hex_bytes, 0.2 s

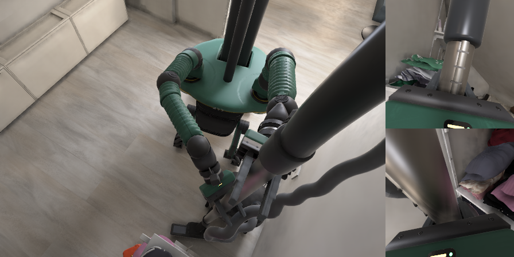R 168 782 91, 48 50 -72, -85 5 -53, 44. L 114 409 69, -46 -19 -87, -88 -1 47, 42. Base. Camera 1514, 4 88 47, 100 -4 0

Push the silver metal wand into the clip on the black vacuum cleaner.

7F880B8047EC81A7F6B237FF80080080581E7F6B34800800800
